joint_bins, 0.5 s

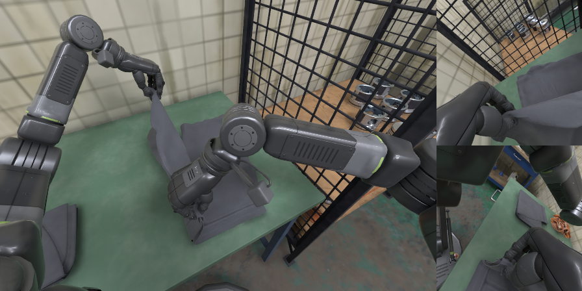R joints 87 6 -81 106 104 -67 -32, 256 136 955, 0 0 -100, -61 79 0, 1, tips 14 33 125, 21 49 125, 4 50 127, -12 47 122, -27 49 109. L joints 63 52 -22 81 80 -90 -26, 547 379 1029, 5 -4 -100, -77 64 -6, 0, tips 16 -39 125, 22 -54 126, 5 -53 126, -13 -47 122, -28 -49 109. Torso joints 263. Base. Head 17 43. Camera 104 28 1353, 65 22 -73, 30 -96 -2

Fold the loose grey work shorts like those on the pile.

125 143 132 128 134 120 113 0 128 128 128 128 128 128 128 128 128 128 128 128 128 128 128 142 105 115 116 111 134 136 0 128 128 128 128 128 128 128 128 128 128 128 128 128 128 128 128 128 128 128 128 128
